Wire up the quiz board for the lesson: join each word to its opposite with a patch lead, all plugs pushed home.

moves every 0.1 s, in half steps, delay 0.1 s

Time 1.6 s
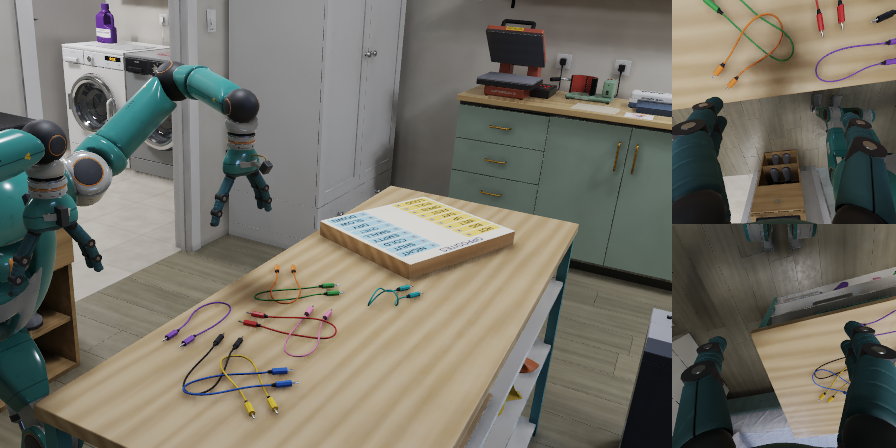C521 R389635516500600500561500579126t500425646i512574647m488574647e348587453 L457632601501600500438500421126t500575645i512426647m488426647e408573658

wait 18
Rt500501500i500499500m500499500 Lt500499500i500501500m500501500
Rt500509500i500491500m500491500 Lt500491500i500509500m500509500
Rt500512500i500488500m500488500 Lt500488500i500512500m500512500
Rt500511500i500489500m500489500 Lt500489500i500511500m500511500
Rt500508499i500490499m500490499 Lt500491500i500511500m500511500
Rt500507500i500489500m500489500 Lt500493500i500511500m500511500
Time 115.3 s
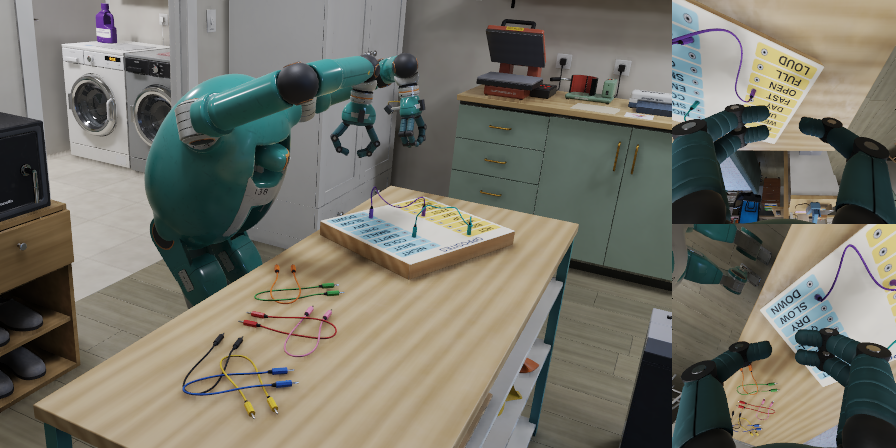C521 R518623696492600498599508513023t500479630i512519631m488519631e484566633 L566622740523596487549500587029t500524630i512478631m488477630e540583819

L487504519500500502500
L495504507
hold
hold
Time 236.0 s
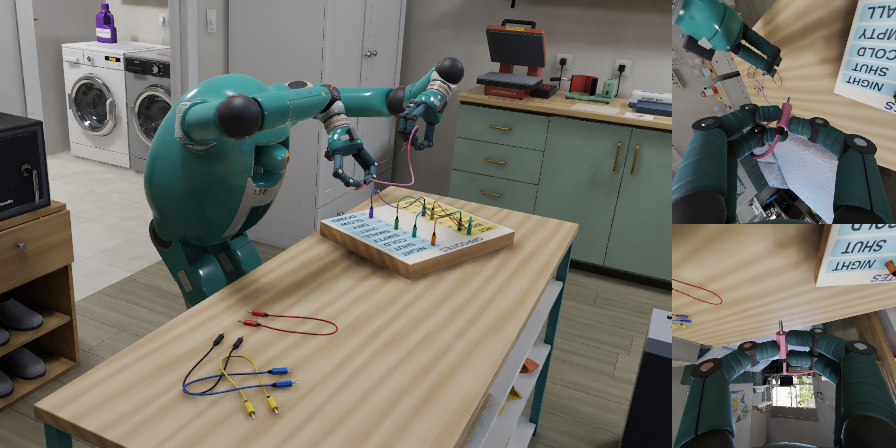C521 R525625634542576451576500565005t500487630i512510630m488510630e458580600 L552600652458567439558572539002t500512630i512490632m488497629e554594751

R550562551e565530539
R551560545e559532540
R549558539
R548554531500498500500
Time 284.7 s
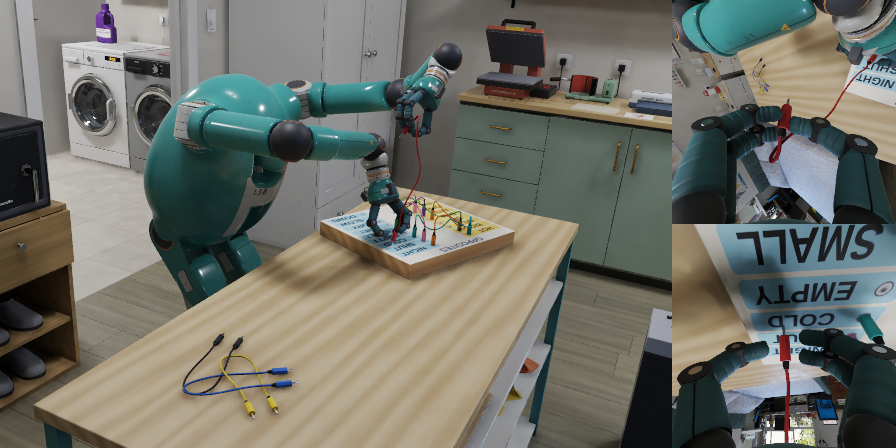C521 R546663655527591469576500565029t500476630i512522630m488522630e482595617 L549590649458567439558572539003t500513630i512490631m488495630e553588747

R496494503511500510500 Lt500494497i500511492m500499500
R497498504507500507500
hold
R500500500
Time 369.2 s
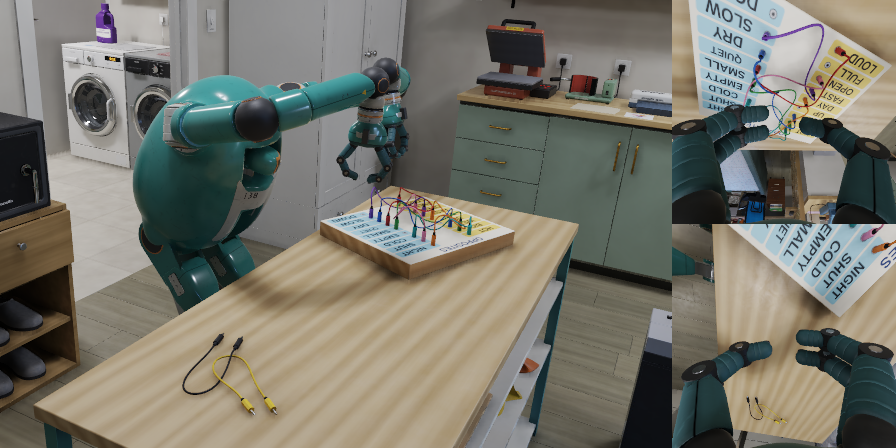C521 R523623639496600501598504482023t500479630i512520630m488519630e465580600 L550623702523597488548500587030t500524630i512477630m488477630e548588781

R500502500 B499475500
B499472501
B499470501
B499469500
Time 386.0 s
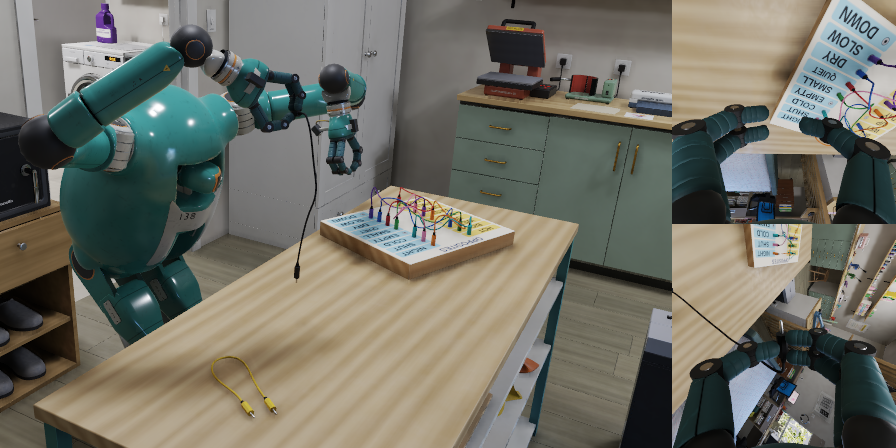C521 R488570574577553537535418545006t500487630i512510631m488510631e382581535 L517623660523597488548500588030t500524630i512477630m488477630e515588736

B497540500
B497540500
B497539500
B497539500
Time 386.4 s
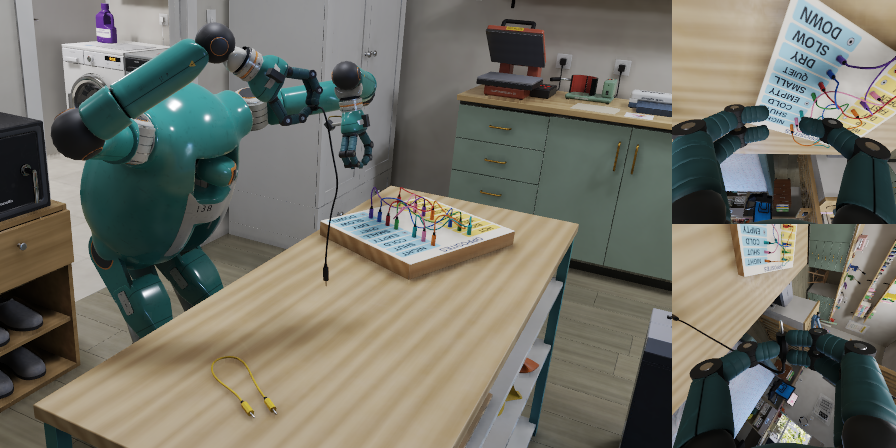C521 R495570590577553537535418545006t500487630i512510631m488510631e390581551 L525623675523597488548500588030t500524630i512477630m488477630e522588751

B497538500
B498537500
B498536500
B497535500
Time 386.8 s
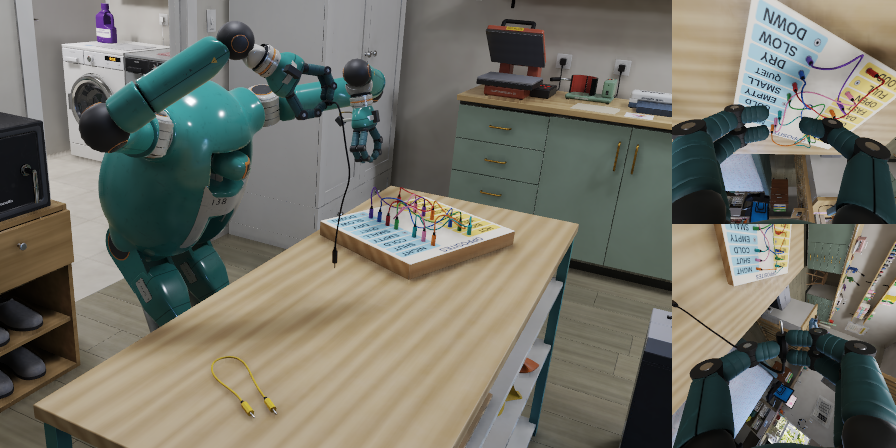C521 R502570605577553537535418545006t500487630i512510631m488510631e397581566 L532623690523597488548500588030t500524630i512477630m488477630e529588766

B497534499
B498532499
B498531500
B498528500
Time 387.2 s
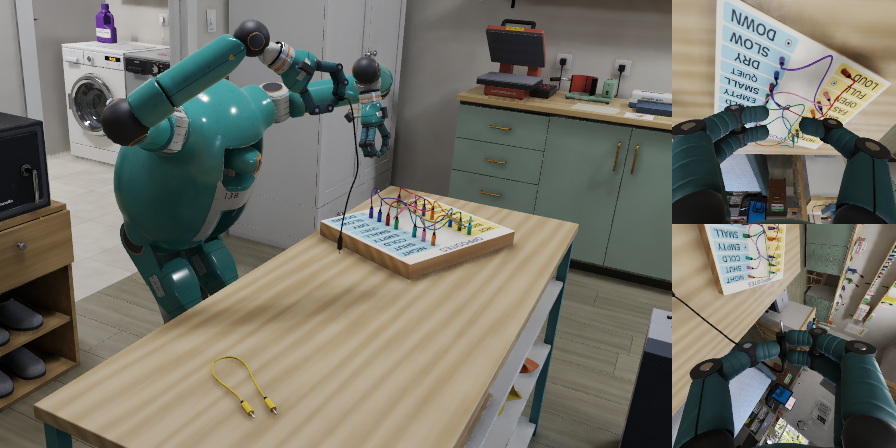C521 R508570616577553536535418545006t500487630i512510631m488510631e403581580 L537623702523597488549500587030t500524630i512477630m488477630e535588779

B498526500
B498525500
B499523500
B499520500
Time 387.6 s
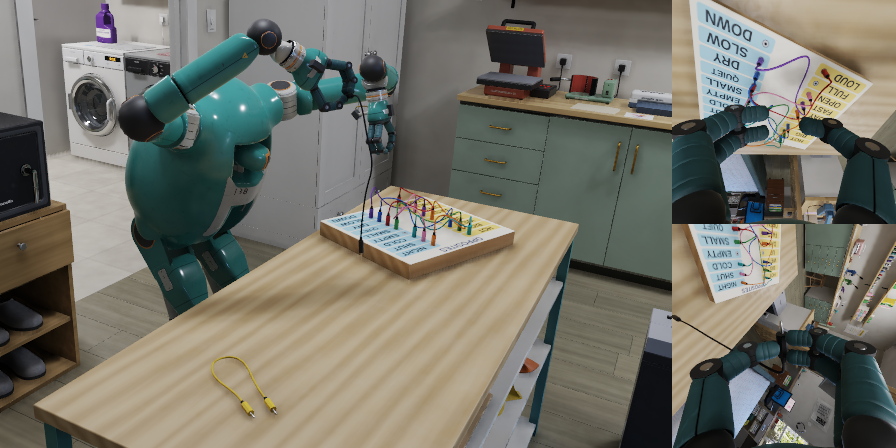C521 R513570628577553537535418545006t500487630i512510631m488510631e408581590 L543623714523597488548500587030t500524630i512477630m488477630e540588790

B499517500
B499515500
B499513500
Ri500488494 B499510500
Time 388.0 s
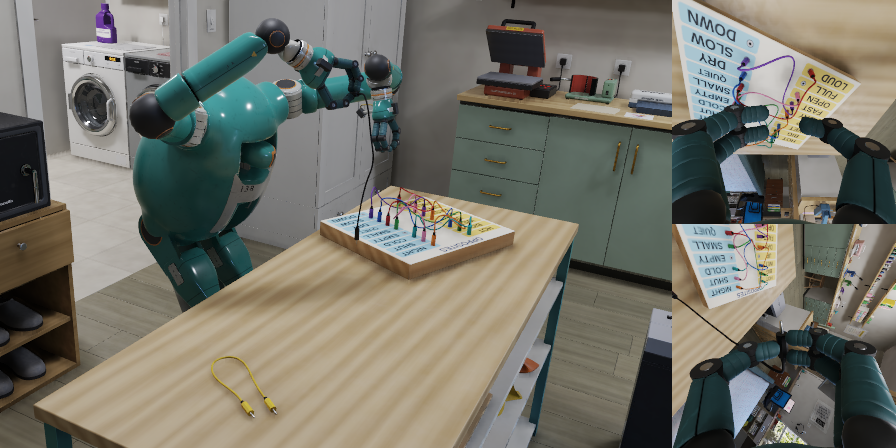C521 R516570634577553536535418545006t500487630i512510631m488510631e411581597 L546623720523597488548500587030t500524630i512477630m488477630e544588797

B499508500
B500505500
hold
hold
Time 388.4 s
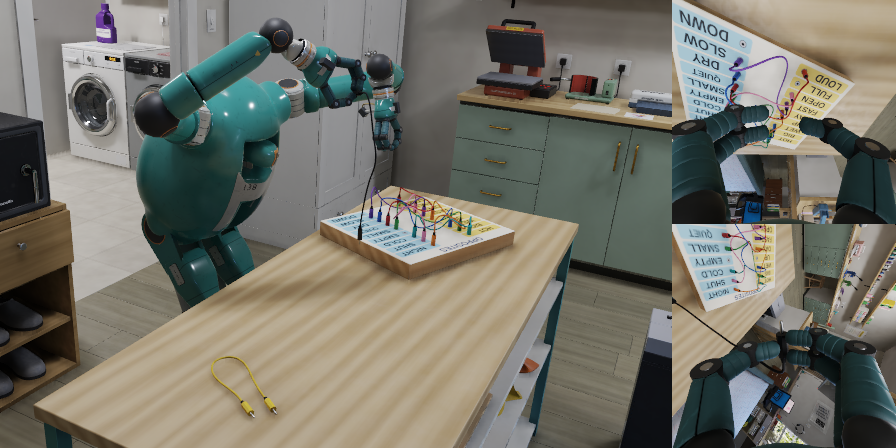C521 R518570638577553536535418545006t500487630i512510631m488510631e413581601 L547623723523597488548500587030t500524630i512477630m488477630e545588801

hold
hold
hold
hold
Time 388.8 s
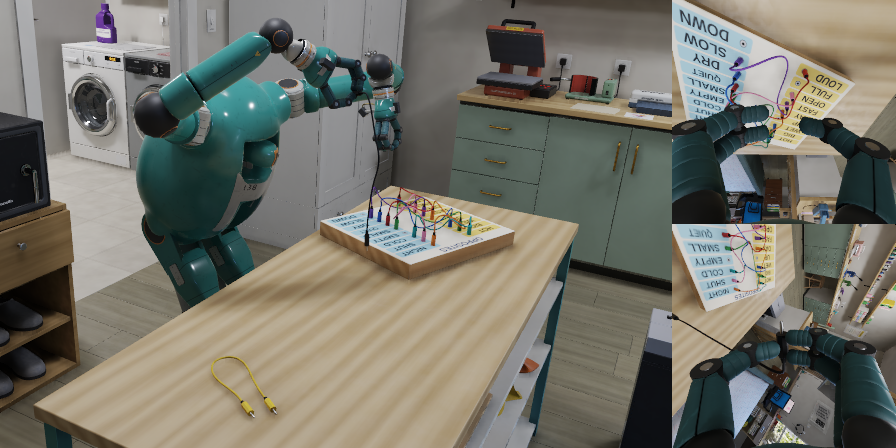C521 R518570637577553537535418545006t500487630i512510631m488510631e413581601 L547623723523597488548500587030t500524630i512477630m488477630e545588801

hold
hold
hold
hold
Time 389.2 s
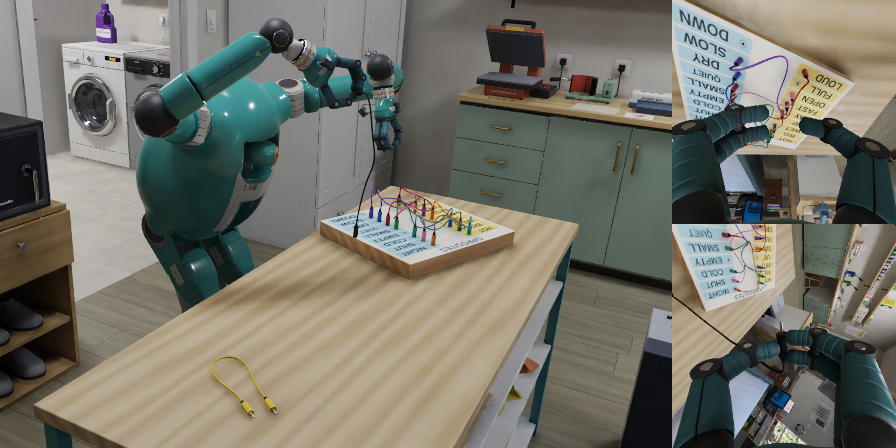C521 R518570637577553537535418545006t500487630i512510631m488510631e413581601 L547623723523597488548500587030t500524630i512477630m488477630e545588801

R509500521 L494502487
R518500545 L484504472
R528500564 L470514450498506500500
R529500570 L460524434498510498500
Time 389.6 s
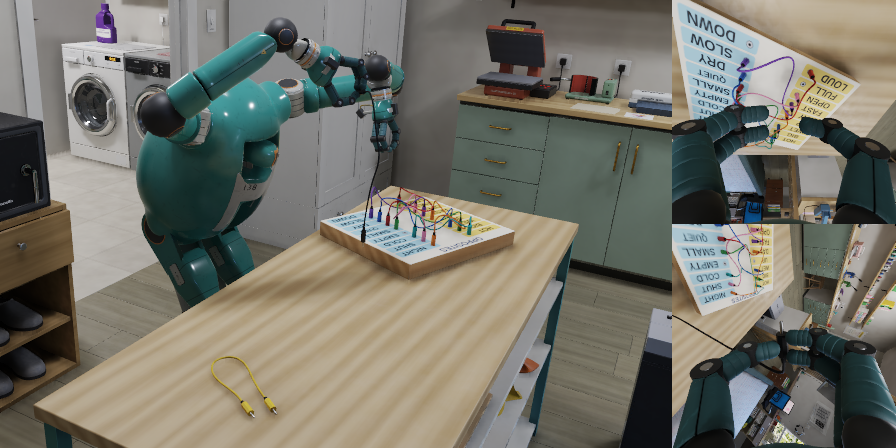C521 R520570644577553536535418545006t500487630i512510631m488510631e416581601 L545623719523597488549500587030t500524630i512477630m488477630e546588797

R523500557 L454524423497514496500
R517500541 L448520419497516496500
R519506543e527490508 L446518416494518497500
R523514555 L450522419495520495500
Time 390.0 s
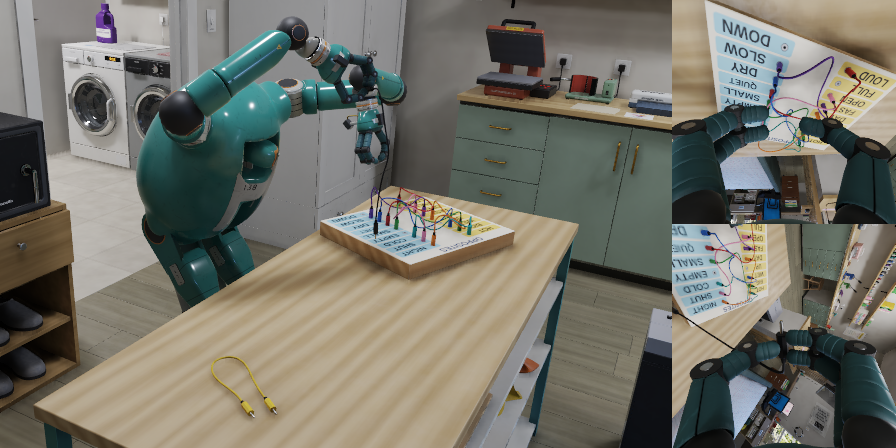C521 R525570656577553536535418545006t500487630i512510631m488510631e425580602 L534628702524596483558500581030t500524630i512477630m488477630e548591781

R527522568 L463540427495520495500
R529532570 L474562436495520495500
R521538551 L486576450495518495500
R511540526 L491582460495516495500e498544482
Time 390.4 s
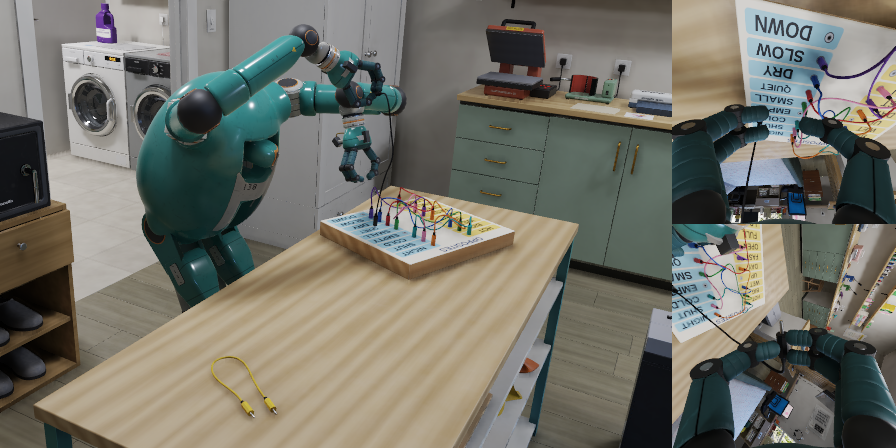C521 R531576670577553537535418545006t500487630i512510631m488510631e434579605 L527638686524594476570500572030t500524630i512477630m488477630e547596766

R503540506 L492576469497514496500e498538486
R500536500 L491562475496510497500
R498524498 L494542481
R500516500 L496526487498502500500
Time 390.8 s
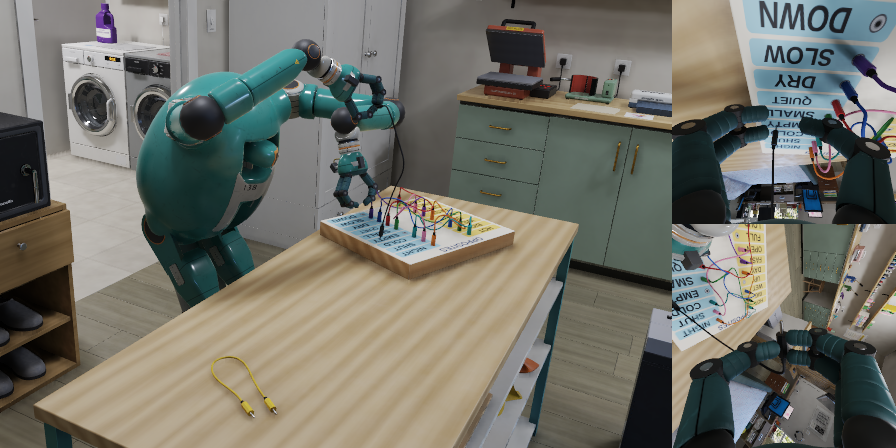C521 R531584671577553537535418545006t500487630i512510631m488510631e435582604 L526654679524593472575500566030t500524630i512477630m488477630e547605762

R500508500 L497510494
hold
hold
hold
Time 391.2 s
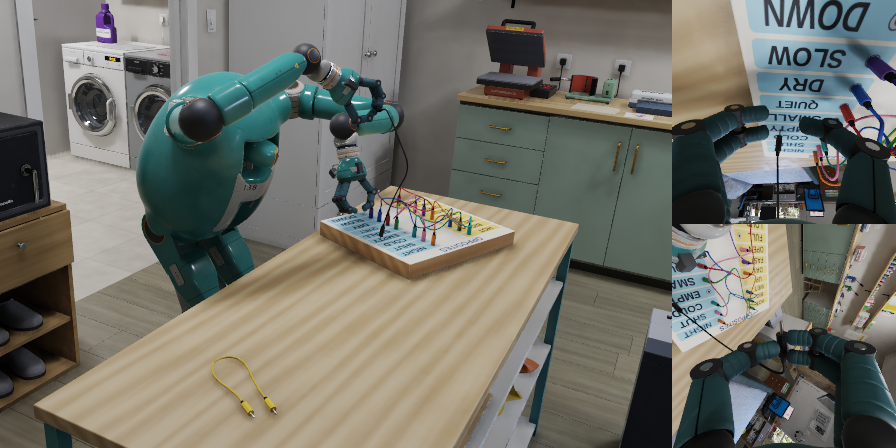C521 R532585671577553537535418545006t500487630i512510631m488510631e435583604 L525656678524593471576500565030t500524630i512477630m488477630e546607760

hold
L515506482504500501500
L532512460506500499500
L542518441508498499500
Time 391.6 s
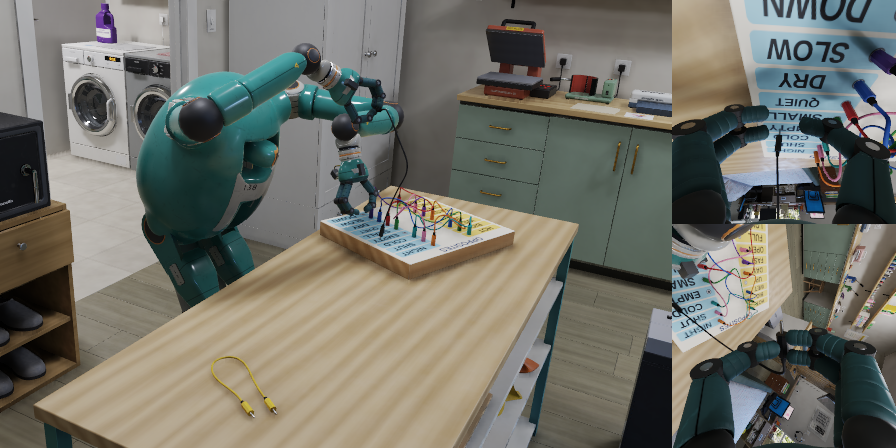C521 R531585672577553536535418545006t500487630i512510631m488510631e435583604 L527656675524593473576499565030t500524630i512477630m488477630e546607759

L549520434508498501500
L546516440506498501500
L541512451
L534508460
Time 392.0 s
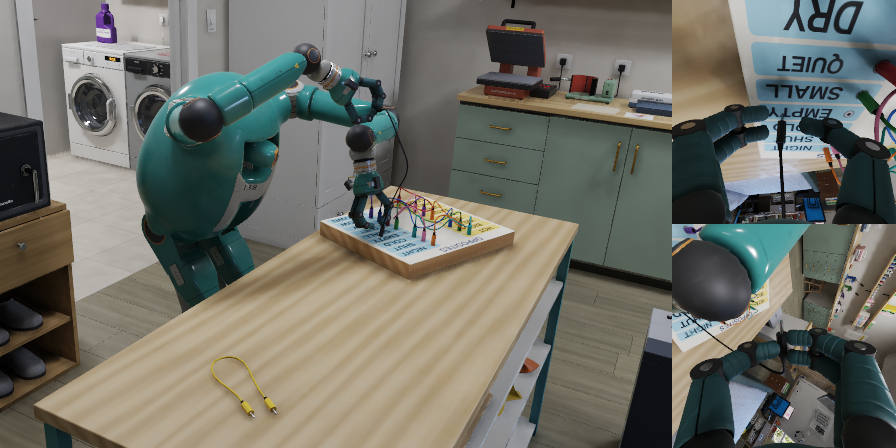C521 R532585671577553536535418545006t500487630i512510631m488510631e435583604 L536660664524595478575496566030t500524630i512477630m488477630e542608749

L524506471500500500500
L512502483
L505500495
hold
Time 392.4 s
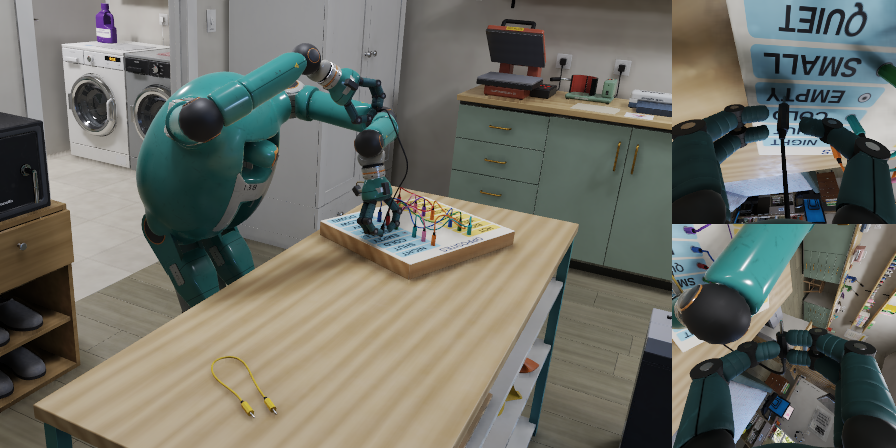C521 R532585671577553536535418545006t500487630i512510631m488510631e435583604 L541661657523595479575496566030t500524630i512477630m488477630e539609744

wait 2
L500498502t500493499i500505500m500505500
L500496502
Li500505500m500505500
Lt500497500i500505500m500505500
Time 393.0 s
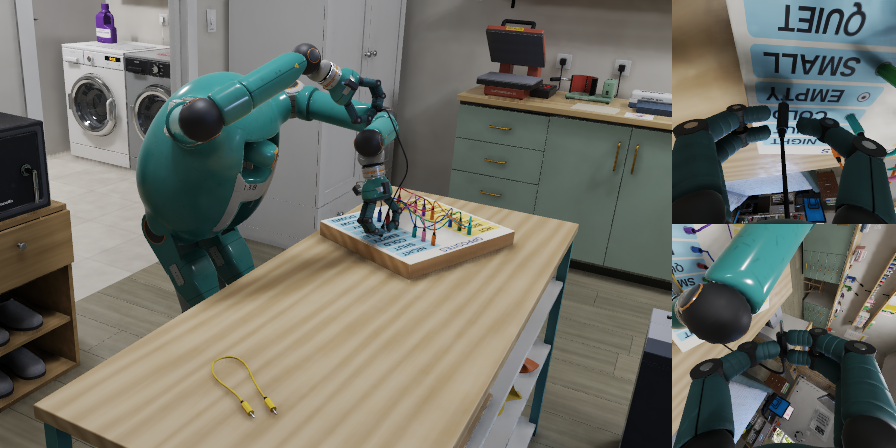C521 R531585671577553537535418545006t500487630i512510631m488510631e435583604 L542661657524595479575496566022t500519629i512480631m488480631e539609744

Li500505500m500505500
Lt500498500i500505500m500505500
Lt500497500i500505500m500505500
Lt500497500i500505500m500505500
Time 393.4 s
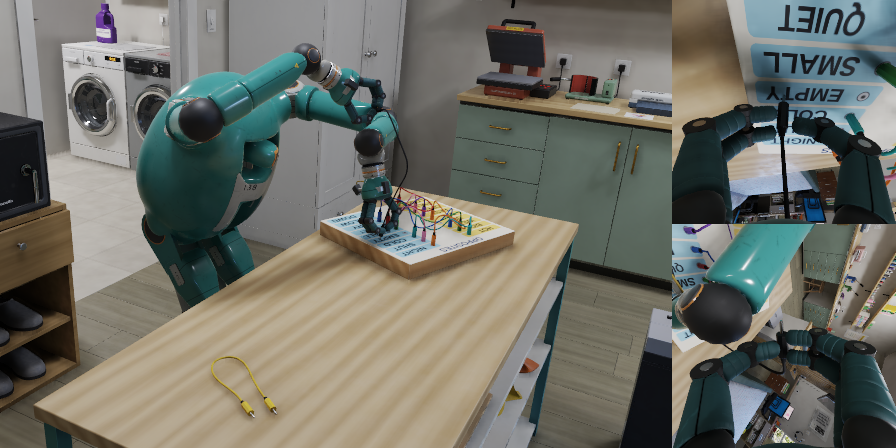C521 R531585671577553537535418545006t500487630i512510631m488510631e435583604 L542661657524595479575496566014t500516629i512486631m488486631e539609744

Lt500496500i500505500m500505500
Lt500496500i500505500m500505500
Lt500501500i500500499m500505500
Lt500501500i500501499m500502500
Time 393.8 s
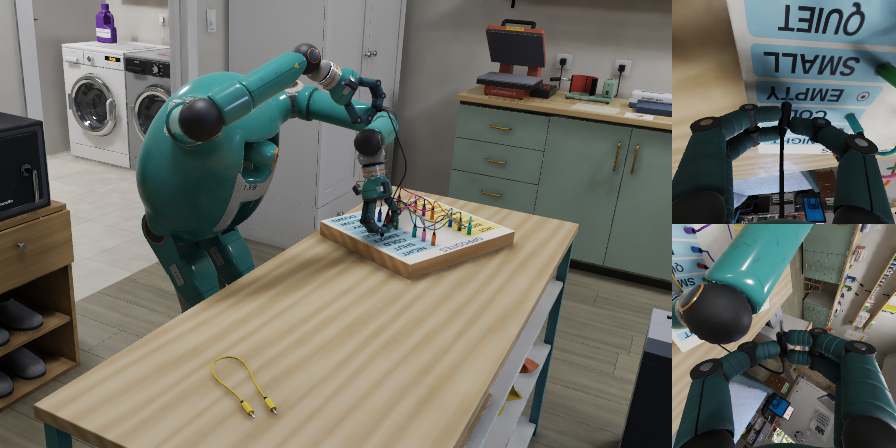C521 R531585671577553537535418545006t500487630i512510631m488510631e435583604 L542661657524595479575496566006t500513630i512490631m488491631e539609744

Lt500498498i500503498m500501499
Lt500494497i500505498m500502498
Lt500493496i500506497m500503497
hold
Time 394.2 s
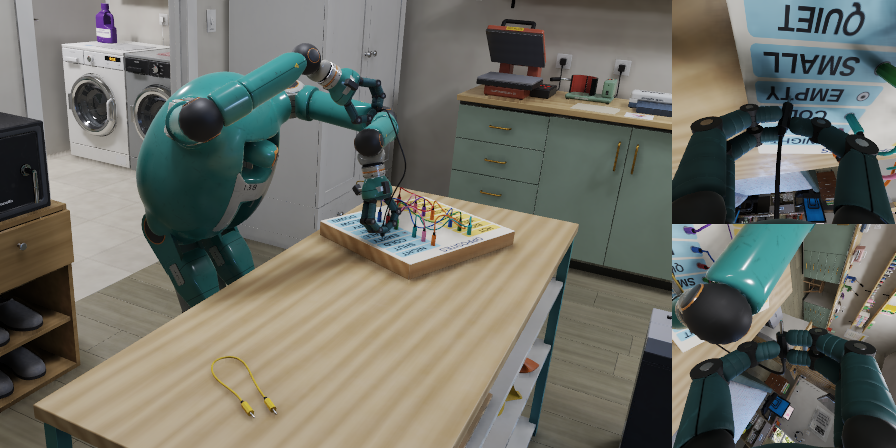C521 R531585671577553537535418545006t500487630i512510631m488510631e435583604 L542661657524595479575496566004t500513629i512490631m488494630e539609744

Lt500494497i500508497
Lm500502500
L498498500t500496498i500506497m500500501
R499500494 L494488503
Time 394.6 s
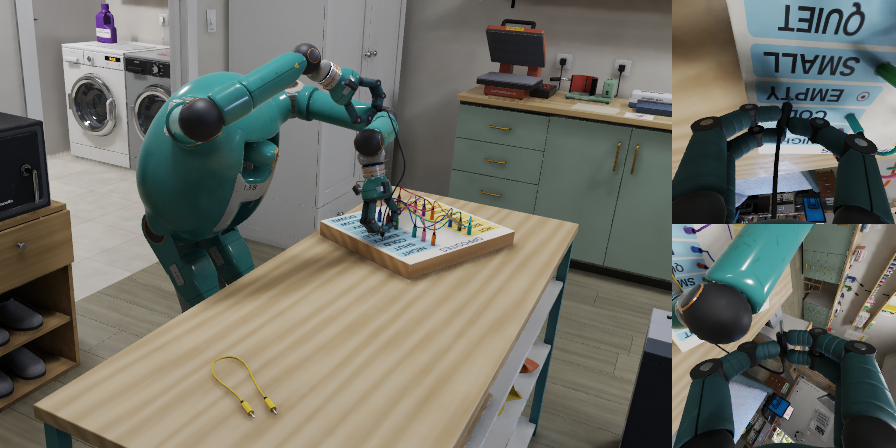C521 R531585671577553537535418545006t500487630i512510631m488510631e435583604 L542661657524595479575496566003t500512629i512490632m488495628e539609744

R498500484e486494498 L489478511i500507496
R500498472 L470474530
R503496460 L449476550e516484532
R505496446 L437480566e519484541
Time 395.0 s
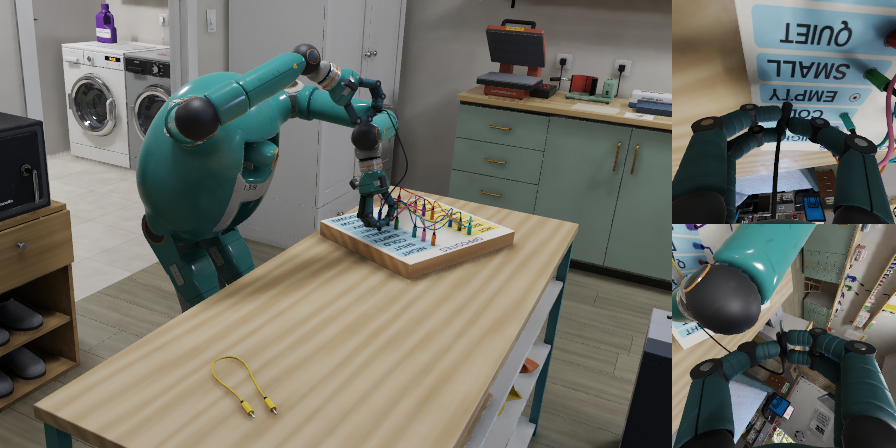C521 R531585668577553537535418545006t500487630i512510631m488510631e432583603 L538657661524595478575496566003t500512629i512490632m488495629e541607746

R506498436 L431476578t500495497
R506500426 L444458575497502506500i500508495m500501499
R503500420 L465434566494502511500t500494497
R499508413498500502500 L494416544489504521500t500493497i500509495m500502500
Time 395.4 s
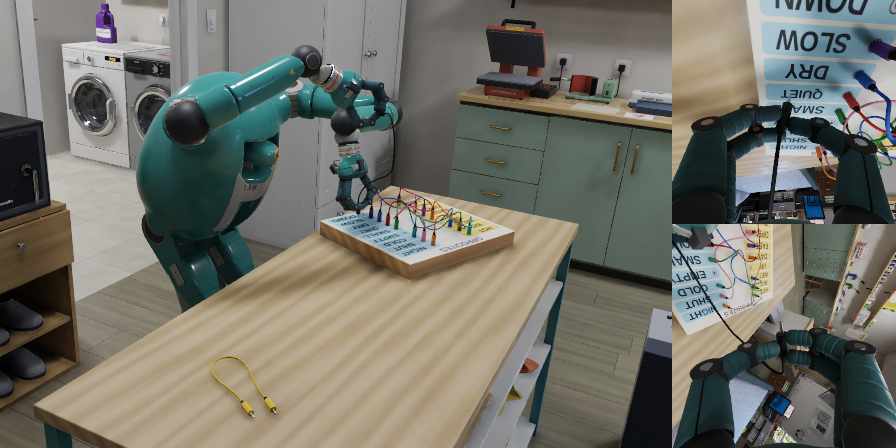C521 R533584655577553537535418545006t500487630i512510631m488510631e427585601 L525650676523595477575498566003t500512629i512490632m488495629e545603756

R495514413494502503500 L520404517482506530500
R490524420485506508500 L539404493479506538500
R485534431476510515500 L547410478477506539500t500495497m500501500
R479544447467512520500 L551418468473508539500i500509495m500500499
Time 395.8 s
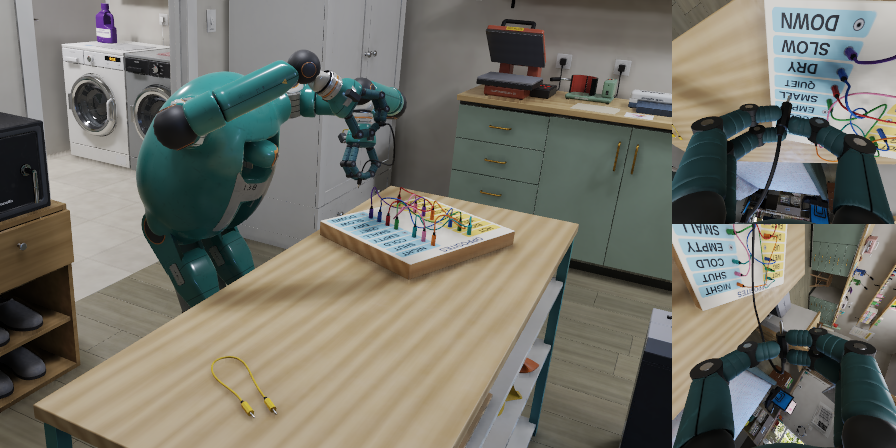C521 R532588636576557533538421549006t500487630i512510631m488510631e422587600 L527631681503594465576521562002t500512630i512489632m488496630e548599769

R477550463463514521500 L551422462473508539500
R479556479463514521500 L550426458473506537500
R479558493463514519500e509484505 L546434454475506533500
R481560504461514519500 L541442451480506528500m500501500
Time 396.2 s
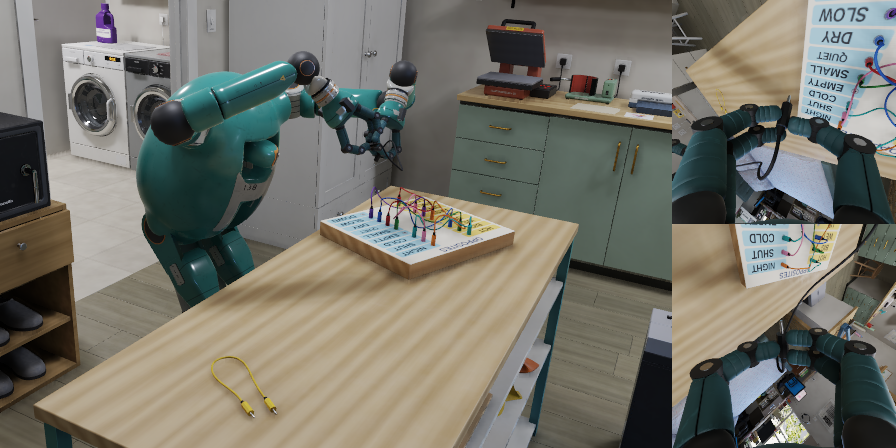C521 R527599627568573509553443562006t500487630i512510631m488510631e421585600 L537613673475582448568553550003t500512630i512490632m488495629e548601769

R484558512461514519500 L533450452483504522500m500500501
R489562523461516521500 L524462459488502515500
R494562529463516519500 L516474470493500509500
R499562538463514517500 L507484481
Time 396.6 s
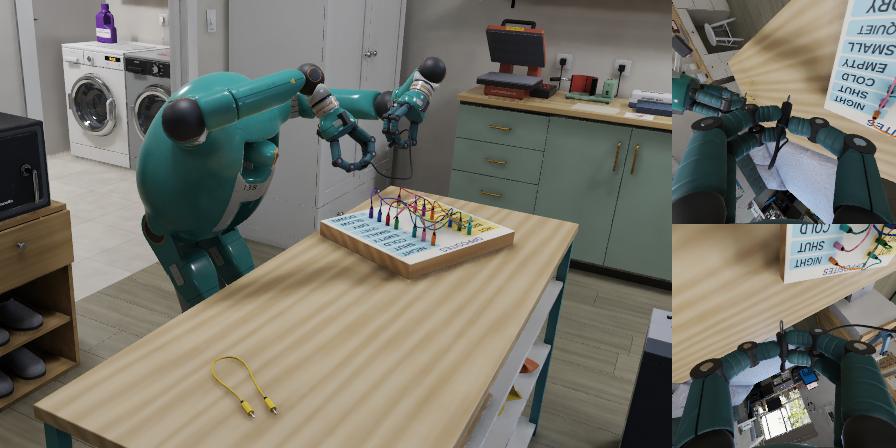C521 R523612628556580479567471568006t500487630i512510631m488510631e428583602 L544602663459569440559570540003t500512630i512490632m488495630e546599759

R504564543466512516500 L503492492
R512566550472510512500 L500496498
R517568555483506510500e582522537
R523568555491504505500e572524538
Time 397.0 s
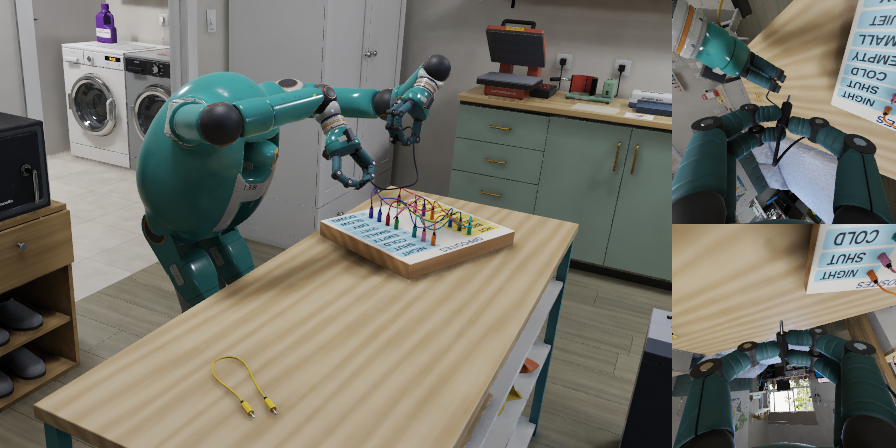C521 R524626637544577455575496566006t500487630i512510631m488510631e447586608 L545600660458567439558571539003t500512630i512490632m488495630e545598756

R529566554
R533564553
R538558549
R538556545500498500500t500516489i500487493m500486491 L500500500
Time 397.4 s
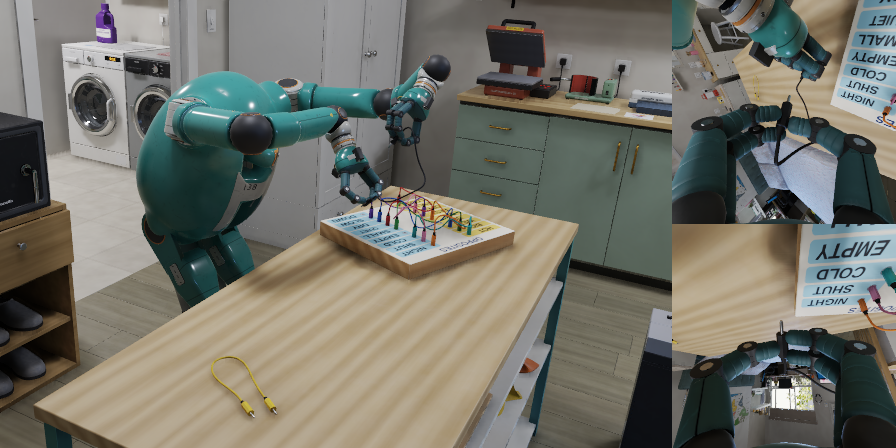C521 R529639647542576451576500565006t500487630i512510631m488510631e462593616 L544600660458567439558571539003t500512630i512490632m488495630e545598756

R537556539
R532552530
R527550524
R520544517
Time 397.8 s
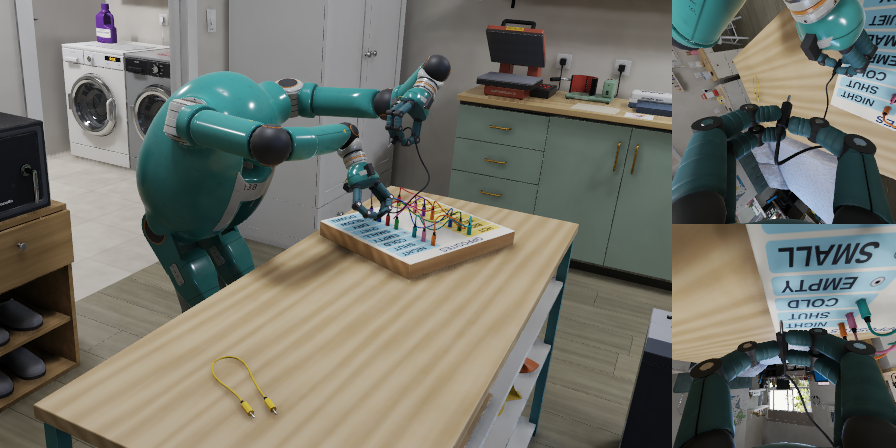C521 R538653657542576451576500565005t500487630i512510631m488510631e471601624 L545600660458567439558571539003t500512630i512490632m488495630e545598756

R515540512e512518514
R509532507e507512509
R504526503
R502518500
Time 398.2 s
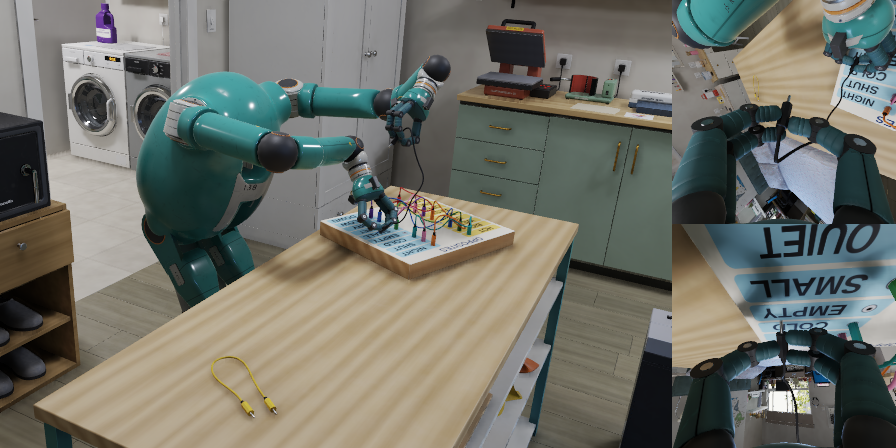C521 R541661660542577451576500565005t500487630i512510631m488510631e474605628 L545600660458567439558571539003t500512630i512490632m488495630e545598756

R502512500
R502504500
hold
hold
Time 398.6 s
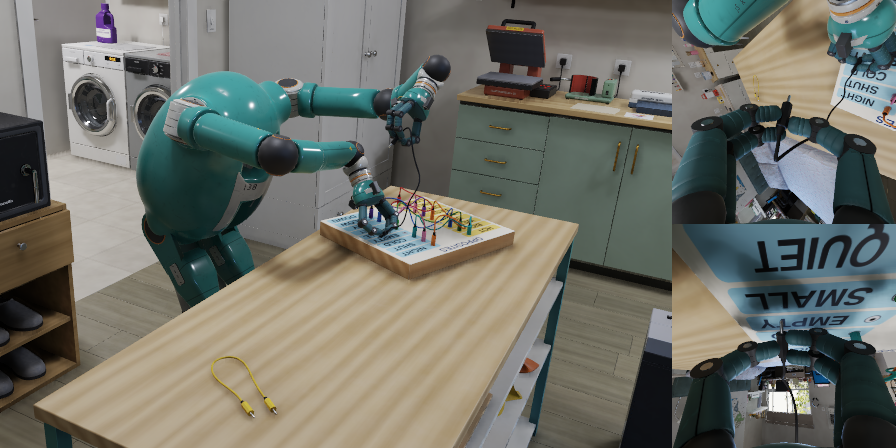C521 R541664660542577451576500565005t500487630i512510631m488510631e474607628 L545600660458567439558571539003t500512630i512490632m488495630e545598756

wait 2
Rt500509494i500493496m500492495 Lt500496498i500509494
Rt500501500i500499500m500499500
Rt500499500i500501500m500501500
Rt500497500i500503500m500503500
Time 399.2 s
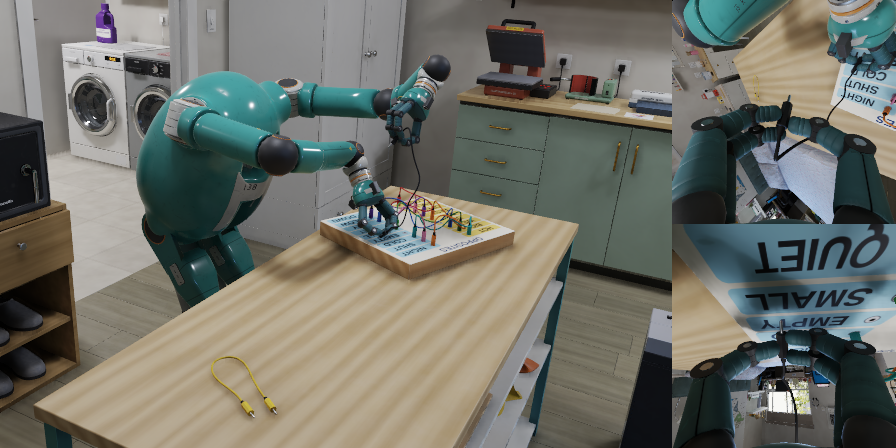C521 R541664660542577451576500565006t500487630i512510632m488510631e474607628 L545600660458567439558571539003t500512630i512490632m488495630e545598756

Rt500496500i500505500m500505500
Rt500492500i500510500m500509500
Rt500491500i500511500m500511500
Ri500509499
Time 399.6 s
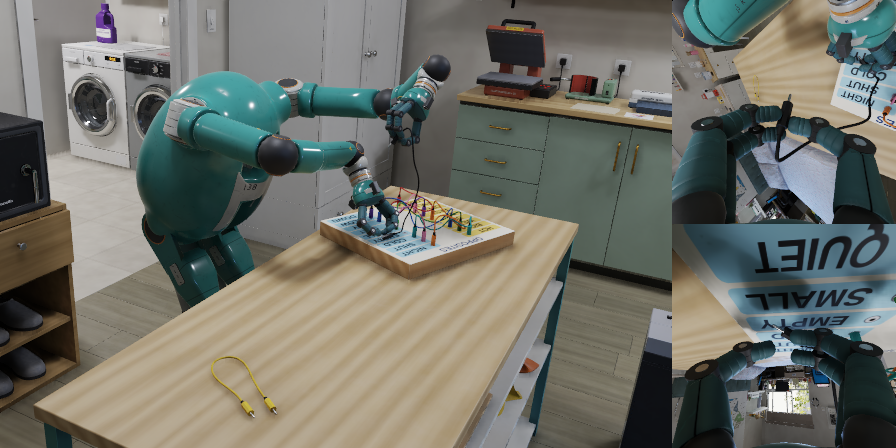C521 R541664660542577451576500565017t500481630i512516632m488516631e474607628 L545600660458567439558571539003t500512630i512490631m488495630e545598756

Ri500505499
Rt500499499m500502499
hold
hold
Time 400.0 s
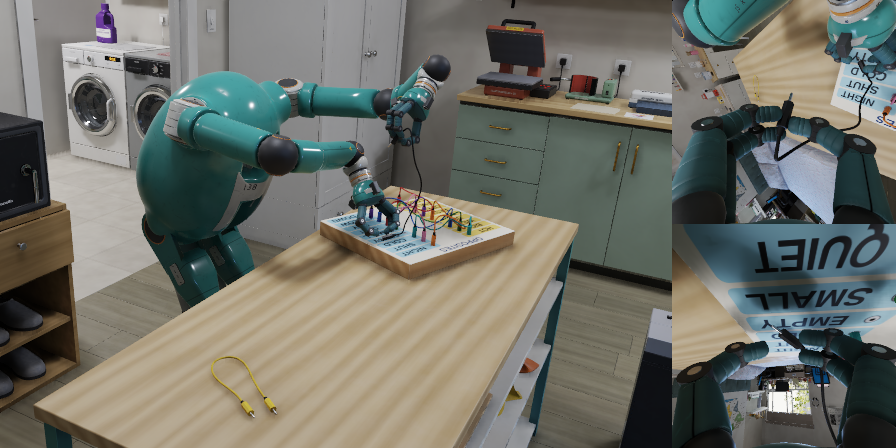C521 R541664660542577451576500565029t500476630i512522631m488522631e474607628 L545600660458567439558571539003t500512630i512490631m488495630e545598756

hold
hold
R498500502502500502500 L498494498
R497498504507500507500 L495482495
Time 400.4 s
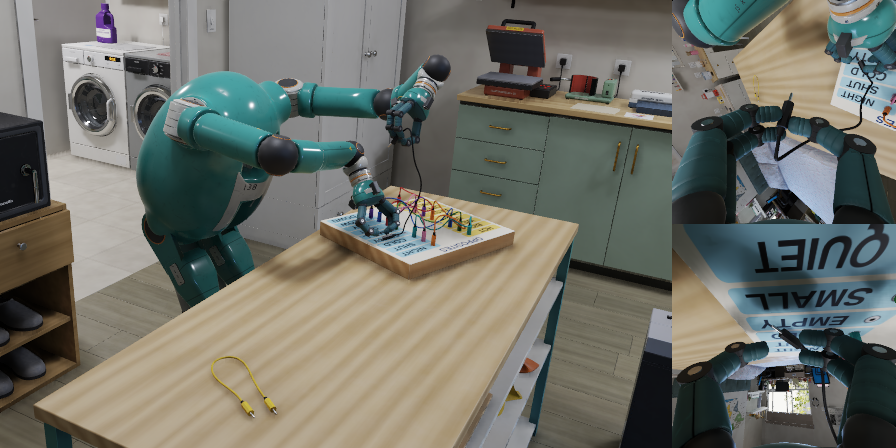C521 R541664660542577451576500565029t500476629i512523631m488522630e474607628 L545600660458567439558571539003t500512630i512490631m488495630e545598756

R496494503515500512500 L491472493
R493492505520500515500 L491470493
R493492507522500517500 L491470491
R493494507522500519500 L491472493
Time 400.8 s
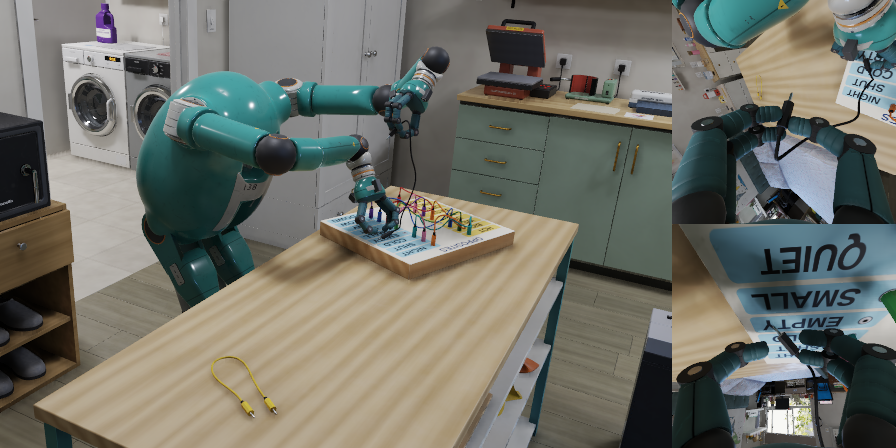C521 R540663662534585461576499565029t500476629i512523631m488522630e473606627 L543594659458567439558571539003t500512630i512490631m488495630e544594754

R493494507520500519500 L495478495
R495494505518500516500 L498490498
R496496503515500512500
R496498501511500510500
